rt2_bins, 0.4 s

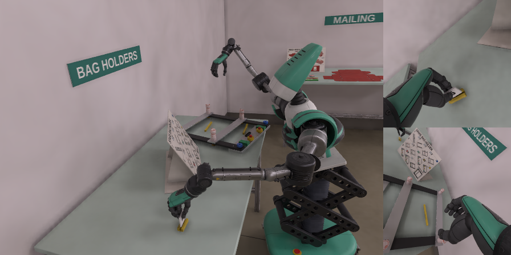R 475 -522 355, 0 1 -100, 83 56 1, 45, tips 15 17 124, 21 76 125, 4 76 125, -13 77 122, -28 79 109. L 641 514 56, 0 0 -100, -98 18 0, 0, tips 15 -39 125, 24 -54 125, 8 -54 126, -9 -41 57, -21 -41 52. Base. Camera 475 1315 753, 11 -91 -39, -99 -9 -8

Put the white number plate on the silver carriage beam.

0 128 128 128 128 128 128 137 128 128 128 128 128 128 128 128 128 128 128 128 128 128 128 113 94 158 128 128 122 255 128 128 128 128 128 128 128 128 128 128 127 127 128 128 128 128 128 128
